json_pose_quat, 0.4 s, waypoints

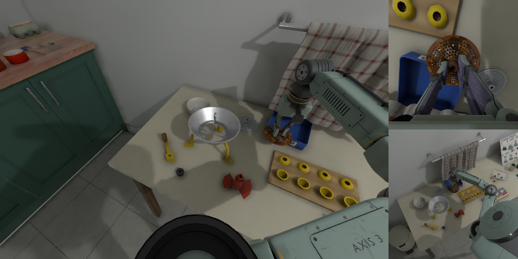R 678 -322 80, 0 0 -100, 23 97 0, 18. Base. Camera 235 2 556, 68 2 -73, 3 -100 0
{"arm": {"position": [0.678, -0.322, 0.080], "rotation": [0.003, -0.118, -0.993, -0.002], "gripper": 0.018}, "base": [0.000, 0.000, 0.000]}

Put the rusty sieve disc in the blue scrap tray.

{"arm": {"position": [0.733, -0.387, 0.077], "rotation": [0.001, -0.194, -0.981, 0.001], "gripper": 0.009}}
